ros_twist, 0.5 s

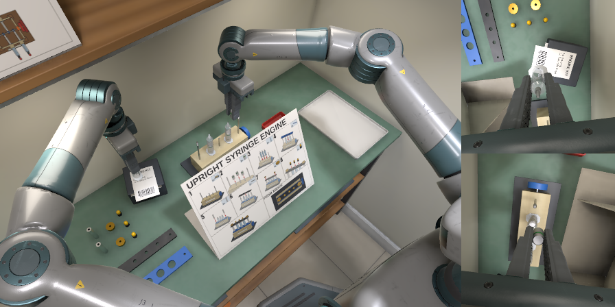R 718 -1 215, 0 0 -100, -98 -19 0, 16. L 663 346 253, 0 0 -100, 98 19 0, 21. Base. Camera 138 333 977, 49 -27 -83, -49 -87 0

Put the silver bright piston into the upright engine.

right_twist: {linear: {x: 0.000, y: 0.074, z: -0.062}, angular: {x: 0.00, y: 0.00, z: 0.00}}
right_gripper: {position: 0.010}
left_twist: {linear: {x: 0.000, y: 0.000, z: 0.000}, angular: {x: 0.00, y: 0.00, z: 0.00}}
left_gripper: {position: 0.013}
cmd_vel: {linear: {x: 0.000, y: 0.000}, angular: {z: 0.000}}
